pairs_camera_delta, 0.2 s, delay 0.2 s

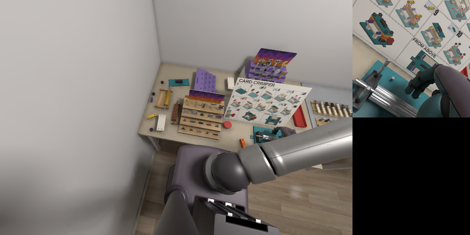R 623 122 831, -1 43 90, 18 -89 43, 36, tips 15 21 124, 23 72 125, 6 72 125, -10 41 66, -21 39 60. Base. Camera 881, 0 -43 -90

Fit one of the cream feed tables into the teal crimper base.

position x=-78 y=-41 z=-61 rotation rx=+0.0 ry=-4.2 rz=-9.1 grip=+6 thumb thumb_x=+0 thumb_y=-3 thumb_z=+0 index index_x=+0 index_y=+3 index_z=+0 middle middle_x=+0 middle_y=+3 middle_z=+0 little little_x=+0 little_y=+0 little_z=+0 | base forward=+0 left=+0 turn_left=+0.0
